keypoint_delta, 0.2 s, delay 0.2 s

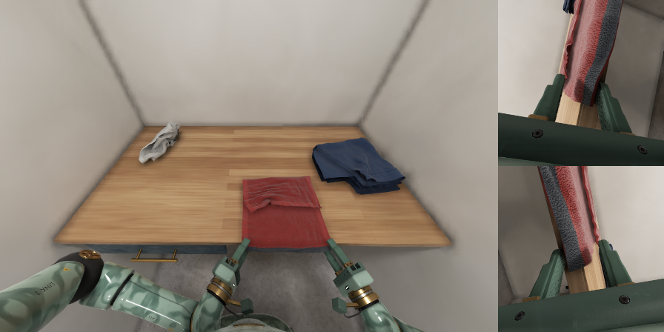R 258 567 186, -31 9 95, 1 -99 10, 43. L -10 563 187, 49 11 86, 1 99 -13, 40. Base. Head 0 46. Camera 1369, 0 72 70, 100 0 0

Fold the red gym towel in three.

R500500500500484502500515498 L500500500499484503499516498 B500500500
